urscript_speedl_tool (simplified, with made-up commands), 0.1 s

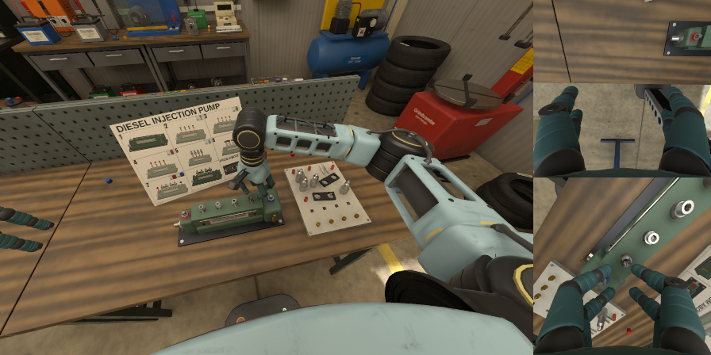R -33 448 307, 0 100 0, -85 0 53, 23, tips 19 -19 131, 19 20 131, -19 18 131, -19 -18 131. L -444 290 93, 0 100 0, 98 0 22, 112, tips 19 66 131, 19 -66 131, -19 -66 131, -19 66 131. Base. Head -13 52. Camera 595, 0 78 62, 100 0 0

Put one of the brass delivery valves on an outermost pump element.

right: speedl(in_tool([-0.049, -0.138, -0.005, 0.01, -0.01, -0.13]), a=5)
right: rq_move(202)
right: set_thumb([0.000, 0.000, 0.000])
right: set_index([0.000, 0.000, 0.000])
right: set_middle([0.000, 0.000, 0.000])
right: set_ring([0.000, 0.000, 0.000])
left: speedl(in_tool([0.000, 0.000, 0.000, 0.00, 0.00, 0.00]), a=5)
left: rq_move(0)
left: set_thumb([0.000, 0.000, 0.000])
left: set_index([0.000, 0.000, 0.000])
left: set_middle([0.000, 0.000, 0.000])
left: set_ring([0.000, 0.000, 0.000])
set_base([0.000, 0.000, 0.00])
set_head([0.00, 0.00])
